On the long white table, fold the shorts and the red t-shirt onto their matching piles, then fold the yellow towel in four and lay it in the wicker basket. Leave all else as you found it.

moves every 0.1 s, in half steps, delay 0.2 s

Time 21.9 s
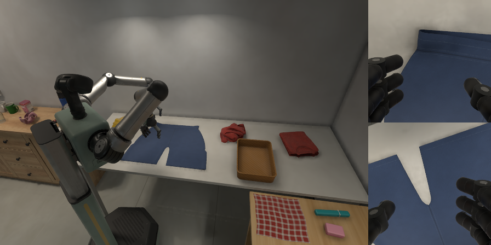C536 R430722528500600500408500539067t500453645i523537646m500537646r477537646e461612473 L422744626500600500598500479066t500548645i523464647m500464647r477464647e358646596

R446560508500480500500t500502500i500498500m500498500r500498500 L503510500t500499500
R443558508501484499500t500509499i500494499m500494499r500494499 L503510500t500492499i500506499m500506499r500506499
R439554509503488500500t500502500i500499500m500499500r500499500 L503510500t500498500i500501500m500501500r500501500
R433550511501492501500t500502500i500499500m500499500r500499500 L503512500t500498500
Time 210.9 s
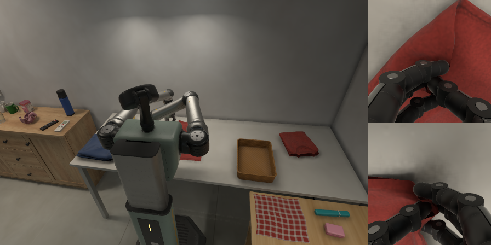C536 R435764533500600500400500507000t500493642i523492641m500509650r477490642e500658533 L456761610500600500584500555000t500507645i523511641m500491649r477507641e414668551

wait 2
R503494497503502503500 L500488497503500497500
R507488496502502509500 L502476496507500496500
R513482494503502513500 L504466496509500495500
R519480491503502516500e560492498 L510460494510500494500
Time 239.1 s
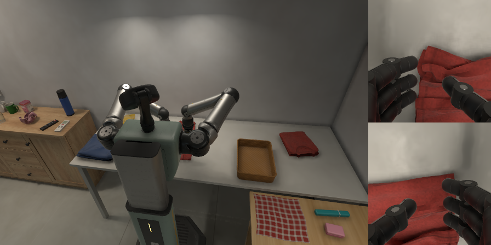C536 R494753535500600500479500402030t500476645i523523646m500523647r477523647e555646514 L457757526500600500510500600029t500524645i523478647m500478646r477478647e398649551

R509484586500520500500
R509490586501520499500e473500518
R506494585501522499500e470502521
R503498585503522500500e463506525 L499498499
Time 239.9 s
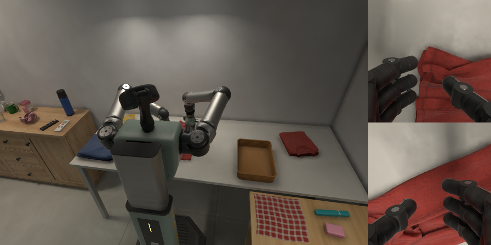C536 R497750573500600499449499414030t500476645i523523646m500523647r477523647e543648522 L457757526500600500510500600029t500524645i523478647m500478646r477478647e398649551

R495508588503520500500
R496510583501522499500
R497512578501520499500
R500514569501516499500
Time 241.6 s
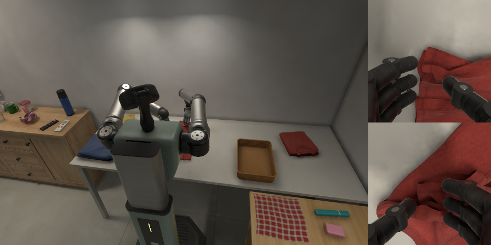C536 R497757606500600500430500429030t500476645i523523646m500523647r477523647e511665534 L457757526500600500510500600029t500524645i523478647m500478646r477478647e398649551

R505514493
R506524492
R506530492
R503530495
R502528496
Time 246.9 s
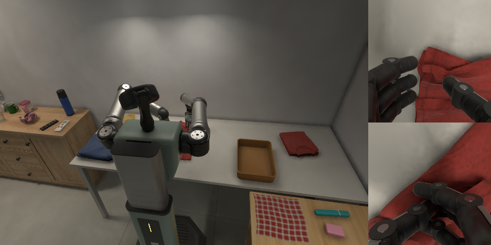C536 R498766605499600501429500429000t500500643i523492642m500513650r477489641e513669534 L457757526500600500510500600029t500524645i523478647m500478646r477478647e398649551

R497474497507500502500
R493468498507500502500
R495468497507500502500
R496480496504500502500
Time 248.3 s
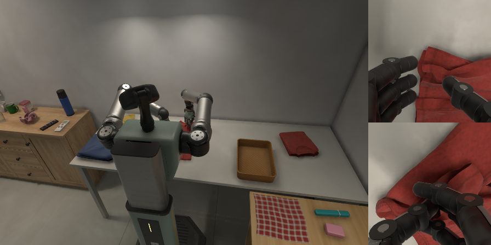C536 R495757606498600508428504431000t500501642i523492642m500513650r477489641e522662532 L457757526500600500510500600029t500524645i523478647m500478646r477478647e398649551

R463478498513518494500
R462486499513520494500m500475489
R462492499512520495500
R460494500510520494500
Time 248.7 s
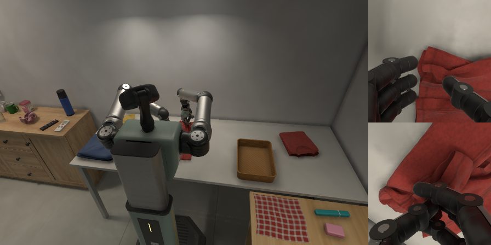C536 R489752606504599517420513441000t500501642i523492642m500513650r477489641e520659532 L457757526500600500510500600029t500524645i523478647m500478646r477478647e398649551

R462498499512520492500
R460500500513520494500e456504504
R462508499512520495500
R462518499512518495500
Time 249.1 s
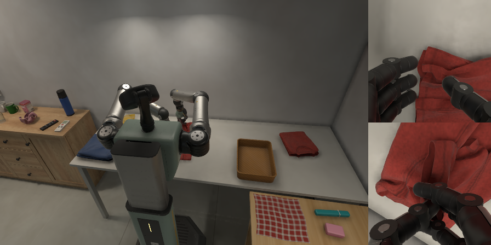C536 R480752607512596524413521455000t500502642i523492642m500513651r477489641e512659533 L456757526500600500510500600029t500524645i523478647m500478646r477478647e398649551

R465526499512518495500
R467530499513520497500
R472532498510518496500
R476530497509514498500
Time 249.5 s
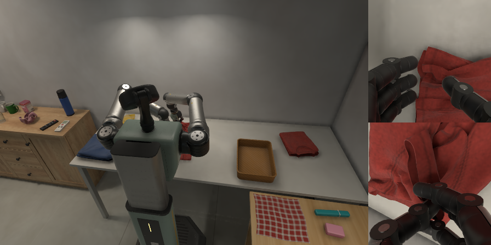C536 R472756607519594530409528471000t500502642i523492642m500514651r477489641e503664534 L456757526500600500510500600029t500524645i523478647m500478646r477478647e398649551

R483526496507510499500
R490520498504506499500
R495512497504504499500
hold
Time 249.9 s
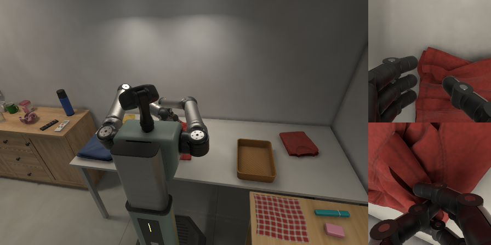C536 R468763607523592532407530481000t500502642i523492642m500514651r477489641e496670533 L456757526500600500510500600029t500524645i523478647m500478646r477478647e398649551

hold
hold
hold
hold
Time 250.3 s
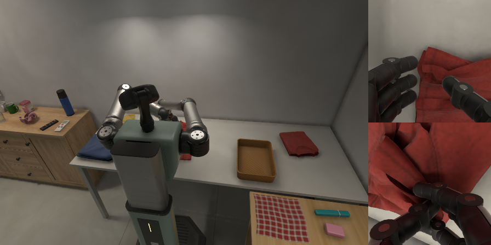C536 R467764607524591534406531483000t500502642i523492642m500514651r477489641e496670533 L456757526500600500510500600029t500524645i523478647m500478646r477478647e398649551

R501498499
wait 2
Rm500475489
Rt500508494i500505501m500481491r500506502
Rt500490500i500519504m500497496r500515504
Rt500480502i500525504m500511497r500527505
Rt500474504i500526504m500512497r500529504
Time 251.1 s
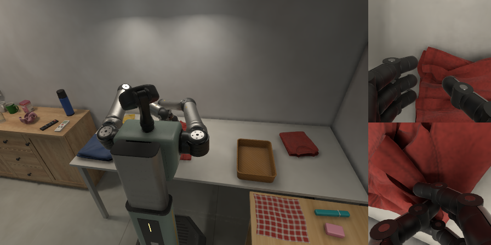C536 R467764607524591534407531483000t500502642i523495642m500514650r477492642e496670533 L456757526500600500510500600029t500524645i523478647m500478646r477478647e397649551

Rt500476503m500511498
Rt500486502i500510501m500505499r500512501
Ri500504500
Rt500498500
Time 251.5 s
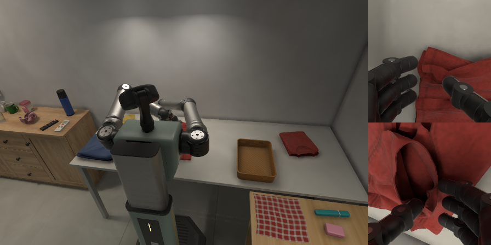C536 R467764607524591534407531483029t500477645i523522647m500524647r477521646e496670533 L456757526500600500510500600029t500524645i523478647m500478646r477478647e397649551

hold
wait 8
R489496494497496505500 Lt500503500i500497500m500497500r500497500
R475494487492494509500 Lt500504500i500496500m500496500r500496500
R467486478486490515500
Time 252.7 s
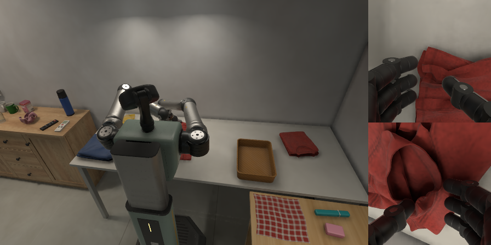C536 R467764607524591533406531483033t500474645i523524646m500525646r477524647e496670533 L456757526500600500510500600029t500524645i523478647m500478646r477478647e398649551

R465478469486486518500
R480468462485480513500
R500460457485476508500
R524454455489474502500
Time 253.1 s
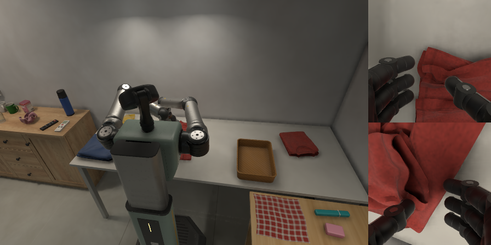C536 R459761602511596526406518471033t500474645i523524646m500525646r477524647e502666534 L456757526500600500510500600036t500527645i523474647m500474646r477474647e397649551

R540450451490472501500e566450493
R547458448489472499500e567456489
R550468445489472499500
R553482442489472499500
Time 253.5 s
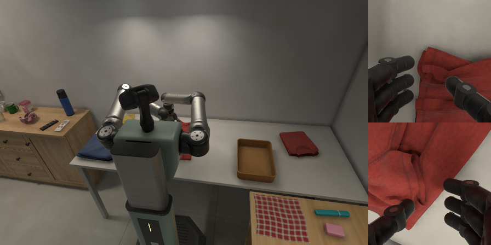C536 R465751592505598520414514452033t500474645i523524646m500525646r477524647e516656532 L456757526500600500510500600036t500528645i523474647m500474646r477474647e398649551

R555494438490472498500
R558500433492472499500
R564500427492472499500
R567500425493474498500
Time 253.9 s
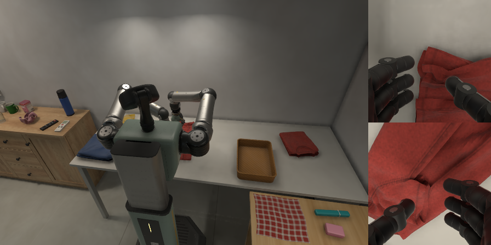C536 R476748579502599514426511433033t500474645i523524646m500525646r477524647e533653527 L457757526500600500510500600036t500528645i523474647m500474646r477474647e398649551

R564500422493474498500e572490463
R559500421492472499500e565488462
R550502421492472499500
R536502423493472498500
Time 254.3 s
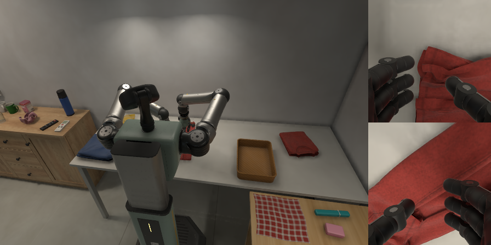C536 R491748563500600509442508419033t500474645i523524646m500525646r477524647e550650519 L457757526500600500510500600036t500528645i523474647m500474646r477474647e397649551

R520502423492472497500 L499500499500502500500
R502504424493470498500
R486508421494470500500 L499500499500502500500
R480516417494470500500e499502501 L499500499500504500500
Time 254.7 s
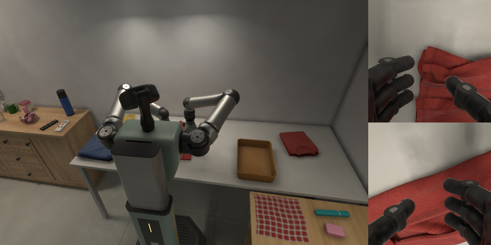C536 R498749546500600504461504408033t500474645i523524646m500525646r477524647e558650513 L457757526500600500511500599036t500528645i523474647m500474646r477474647e398649551

R477524419494472500500 L500502497
R479530431497474500500 L500506497501504499500
R484534445497478500500 L500510497
R488536465497486500500 L499518496500504500500
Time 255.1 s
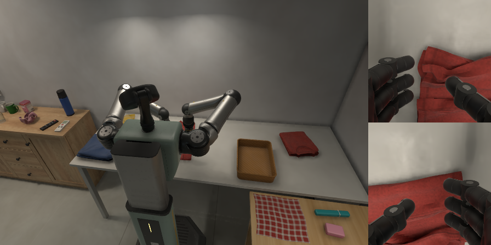C536 R493754529500600501482501402033t500474645i523524646m500525646r477524647e558652514 L457757526500600500513500599036t500528645i523474647m500474646r477474647e398649551

R493534483 L499522496
R498522491500498500500 L500516497500502500500
hold
hold
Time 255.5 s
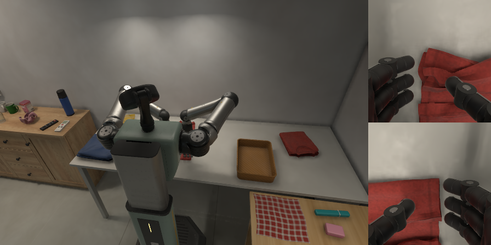C536 R491761523500600500491500400033t500474645i523524646m500525646r477524647e556657517 L457762526500600500515500599036t500528645i523474647m500474646r477474647e399652552

L497498497
hold
hold
R497498500
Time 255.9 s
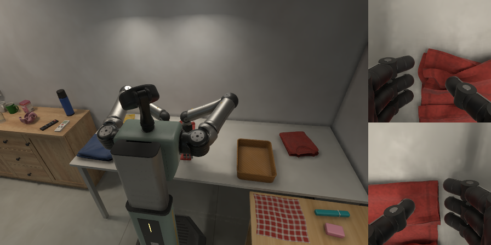C536 R492762522500600500491500400033t500474645i523524646m500525646r477524647e556657517 L457762525500600500515500599036t500528645i523474647m500474646r477474647e399652552

R496498501
hold
hold
hold
R499506499 L499506499
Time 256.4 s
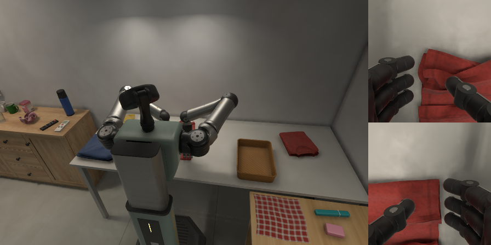C536 R491762523500600500491500400033t500474645i523524646m500525646r477524647e556657517 L457762526500600500515500599036t500528645i523474647m500474646r477474647e399652552

R499512499 L499512499
R499518499 L501520499
R500524500 L501526499
R500526497 L499528499
R500522497 L499526499
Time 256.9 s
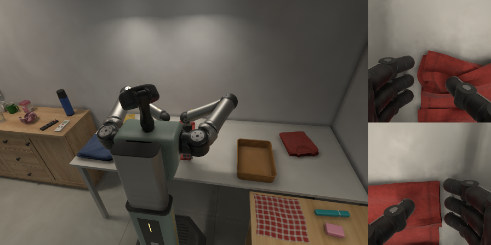C536 R491765523500600500491500400033t500474645i523524646m500525646r477524647e555660518 L457765525500600500516500599036t500528645i523474647m500474646r477474647e401656552

R499518499 L500520497
R497512500e496502504 L499512499
R499506499e499502501 L497506497
Re500504500
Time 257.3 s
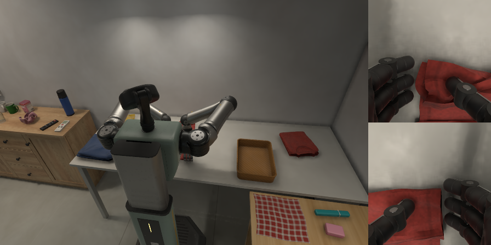C536 R491770523500600500491500400033t500474645i523524646m500525646r477524647e555662519 L457770526500600500515500599036t500528645i523474647m500474646r477474647e401659553

L499502499
hold
Rt500500501i500498500m500499500r500498500 Lt500499500i500502500m500501500r500503499
Rt500504501i500495500m500495500r500495500 Lt500496500i500505500m500505500r500506499
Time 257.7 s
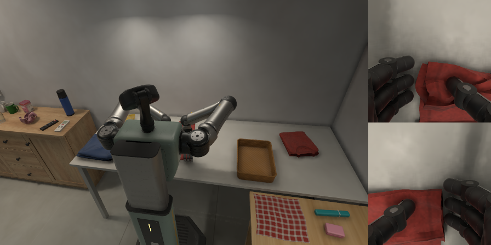C536 R491770523500600501491501400033t500474644i523524646m500525646r477524647e555662519 L457771526500600501516499599036t500528645i523474647m500474646r477474647e401659553

Li500505500
Rt500504500i500495500m500495500r500495500 Lt500496500i500505500m500505500r500505500
R499504496t500505500i500495500m500495500r500495500 Lt500496500i500505500m500505500r500504500
Rt500505500i500495500m500495500r500495500 Lt500496500i500505500m500505500r500504500
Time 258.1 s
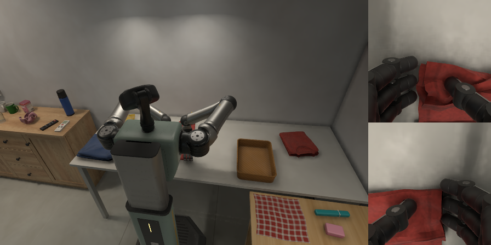C536 R491770523500600501491501400026t500477645i523519646m500520646r477520647e555662519 L457771526500600501515499599029t500526645i523479647m500479646r477480646e401659553

Rt500505500i500495500m500495500r500495500 Lt500496500i500505500m500505500r500504500
Rt500505500i500495500m500495500r500495500 Lt500496500i500505500m500505500r500504500
Rt500499500i500495500m500495500r500495500 Lt500496500i500505500m500505500r500504500
Rt500499500i500495500m500495500r500495500 Lt500496500i500505500m500505500r500504500
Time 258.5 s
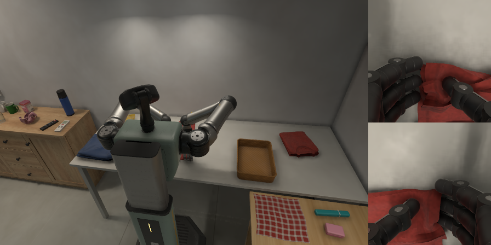C536 R491770523500600501491501400017t500480645i523514647m500515647r477514647e555662519 L457771526500600501515499599021t500523645i523485647m500484647r477484646e401659553

Ri500495500m500495500r500495500 Lt500496500i500505500m500505500r500504500
Ri500495500m500494500r500494500 Lt500496500i500505500m500505500r500504500
Ri500495500m500494500r500494500 Lt500495500i500506500m500505500r500504500
Ri500495500m500494500r500494500 Lt500501500i500506500m500506500r500505500
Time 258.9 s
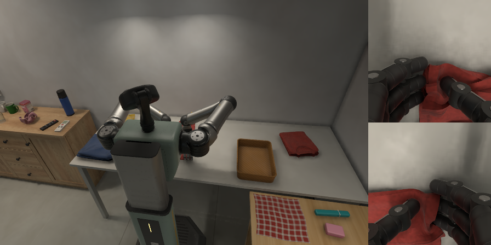C536 R491770523500600501491501400012t500479645i523508647m500510647r477509647e555662519 L457771526500600501515499599014t500521645i523490647m500489647r477489646e401659553

Ri500495500m500493499r500494499 Lt500501500i500506500m500506500r500505500
Ri500495500m500493499r500495499 Li500506499m500507499r500505500
Rt500508498i500496498m500495498r500495498 Lm500508499r500505500
Rt500517494i500493496m500492496r500492496 Lm500506499r500505500
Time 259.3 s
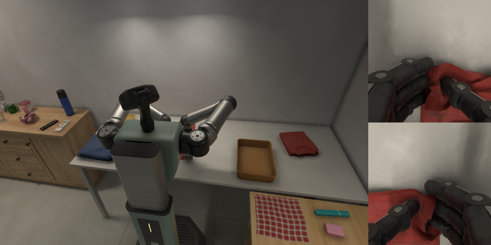C536 R491770523500600501491501400006t500479645i523502647m500503647r477503647e555662519 L457771526500600501516499599010t500521645i523497647m500494648r477494647e401659553

Rt500524490i500490494m500489494r500488494 Lt500499500i500501500m500502499r500501500
Lt500490497i500505498m500506497r500504498
Rm500487494 Lt500482493i500509496m500510495r500508496
Ri500497499m500485493 Lt500477490i500511494m500513493r500511494
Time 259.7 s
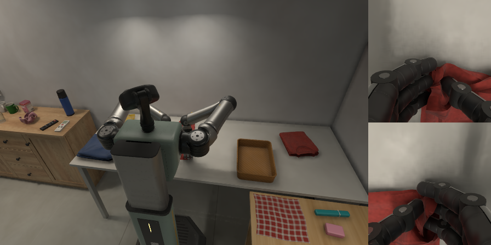C536 R491770523500600501491501400000t500487643i523493642m500505647r477494643e554662519 L457771526500600501516499599006t500521645i523500646m500497647r477497646e401659553

Li500509495m500514493
hold
Rt500517492r500497499 Lt500483492i500502499r500503499
Li500501500
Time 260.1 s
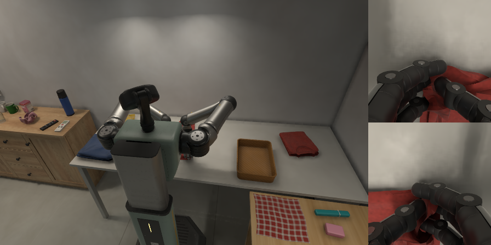C536 R491770523500600500491500400000t500488643i523490641m500505647r477492642e554662519 L457771526500600500515499599001t500513643i523510641m500495648r477506642e401659553

Rm500484493 Lm500517492
Lr500503499
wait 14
R500498497 L499496499
R501492499 L497492500
R500488500t500516492 L499488501t500484492m500518492
R499486501i500499500m500482492r500498499 L499484501
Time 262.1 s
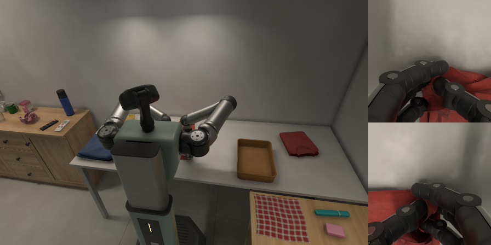C536 R491769523500600500491500400000t500490642i523490641m500507648r477491642e555662519 L457770526500600500516500599000t500512642i523511641m500494648r477507642e401659553

R500484503t500515492m500481491 L500482503r500502499
R500480503 L500478503r500502499
R498476504m500480491 L498474504
R498472507 L498472504
